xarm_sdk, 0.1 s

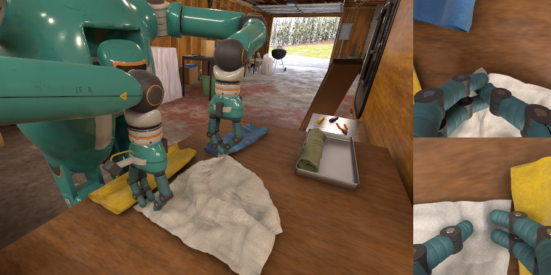R 337 -134 817, 0 1 -100, -99 11 1, 17, tips 0 -18 146, 12 16 146, -12 16 146. L 389 84 869, 0 0 -100, 100 -1 0, 0, tips 0 5 145, 12 -2 146, -12 2 144. Base. Camera 624 -394 1138, -47 78 -41, 85 53 3
right.set_servo_cartesian([337.3, -134.1, 817.0, 179.7, 0.3, -96.2])
right.set_gripper_position(112)
right.move_thumb(0.0, -17.7, 145.7)
right.move_index(11.5, 15.8, 146.2)
right.move_middle(-11.5, 16.3, 146.2)
left.set_servo_cartesian([389.1, 84.4, 868.8, 179.9, 0.2, 89.5])
left.set_gripper_position(0)
left.move_thumb(0.0, 4.8, 144.6)
left.move_index(11.5, -2.1, 146.0)
left.move_middle(-11.5, 1.9, 143.6)
base.move(0.0, 0.0, 0.0)

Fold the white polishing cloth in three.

right.set_servo_cartesian([336.1, -134.8, 814.0, 179.5, 0.2, -96.1])
right.set_gripper_position(57)
right.move_thumb(0.0, -13.6, 145.6)
right.move_index(11.5, 11.8, 147.2)
right.move_middle(-11.5, 12.3, 147.2)
left.set_servo_cartesian([389.4, 84.4, 869.2, 179.9, 0.2, 89.5])
left.set_gripper_position(1)
left.move_thumb(0.0, -21.1, 126.9)
left.move_index(11.5, 18.9, 133.4)
left.move_middle(-11.5, 17.3, 133.9)
base.move(-0.2, 0.0, 0.0)
